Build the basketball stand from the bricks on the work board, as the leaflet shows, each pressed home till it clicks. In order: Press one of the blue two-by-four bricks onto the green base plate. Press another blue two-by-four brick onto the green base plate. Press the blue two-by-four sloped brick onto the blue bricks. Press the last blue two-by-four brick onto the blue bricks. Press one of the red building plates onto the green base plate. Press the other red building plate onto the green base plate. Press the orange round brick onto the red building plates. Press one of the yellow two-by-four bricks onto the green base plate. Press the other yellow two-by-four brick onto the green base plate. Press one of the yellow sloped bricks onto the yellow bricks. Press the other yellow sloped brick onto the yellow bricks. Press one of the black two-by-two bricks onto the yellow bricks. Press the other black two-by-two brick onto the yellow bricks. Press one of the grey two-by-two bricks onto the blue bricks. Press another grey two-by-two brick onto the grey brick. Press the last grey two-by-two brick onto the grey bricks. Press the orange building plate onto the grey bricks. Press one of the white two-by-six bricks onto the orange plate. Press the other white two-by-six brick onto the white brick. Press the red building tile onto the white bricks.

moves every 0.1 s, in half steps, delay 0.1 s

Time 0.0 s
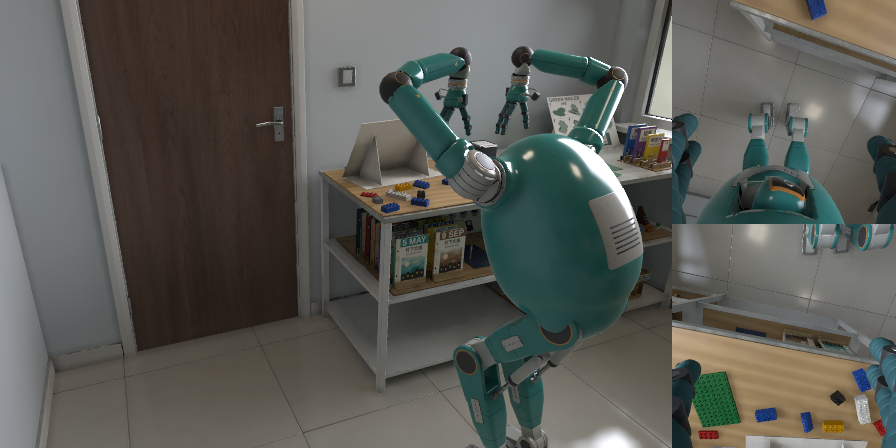C522 R654596712500600500421500439126t500425646i512574647m488574647e726557700 L594595678500600500580500561126t500575645i512426647m488426647e541553629

hold
B501501497
B503503491
B505505481
B508507471
B510510462
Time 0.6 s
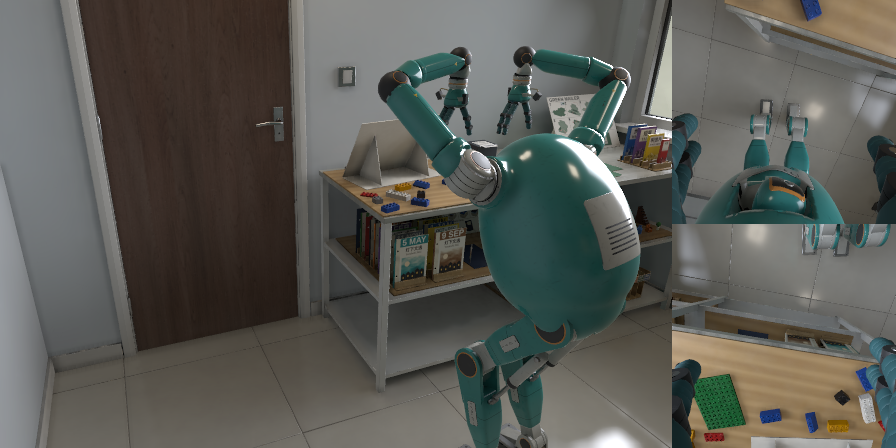C522 R656596712500600500418500442126t500425646i512574647m488574647e727557698 L595595681500600500582500557126t500575645i512426647m488426647e541553632

B513512454
B515514447
B517515440
B519517434
B521518428
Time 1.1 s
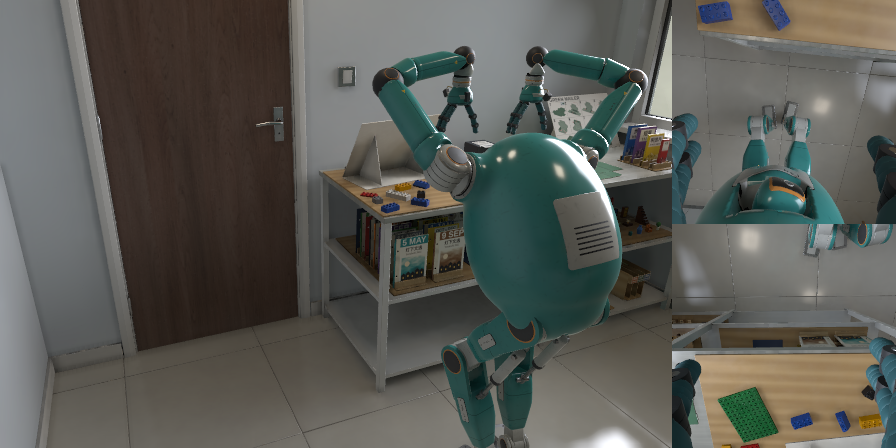C522 R667596710500600501409500459126t500425646i512574647m488574647e734557685 L601595692500600500592500540126t500575645i512426647m488426647e538553653

B522519424
B523519422
B523520420
B523520420
B523519420
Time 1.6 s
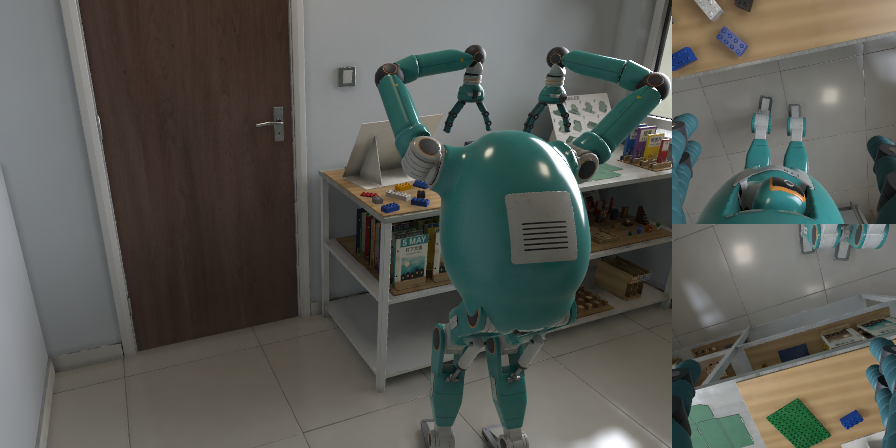C522 R682596705500600501401500488126t500425646i512574647m488574647e738557661 L613595707500600500599500511126t500575645i512426647m488426647e542553687

B522519423
B521519425
B520518429
B519516434
B517515441
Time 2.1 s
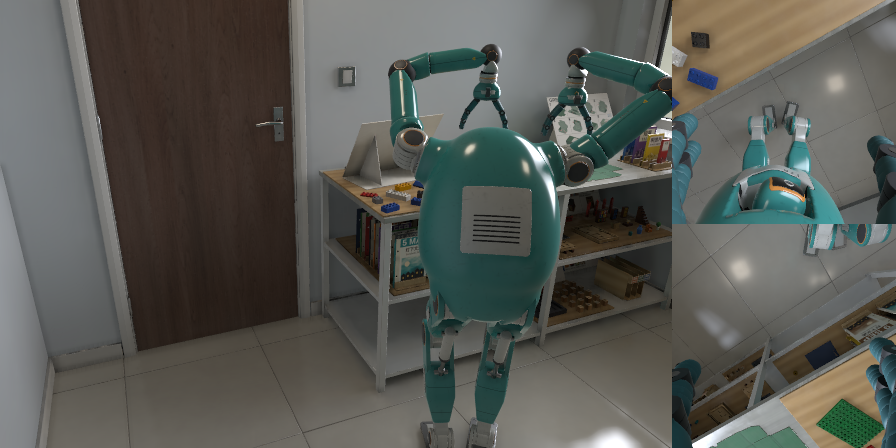C522 R694596695500600501401500516126t500425646i512574647m488574647e736557637 L629595717500600500599500483126t500575645i512426647m488426647e556553719

B515513447
B513511455
B510510463
B507508473
B505505482
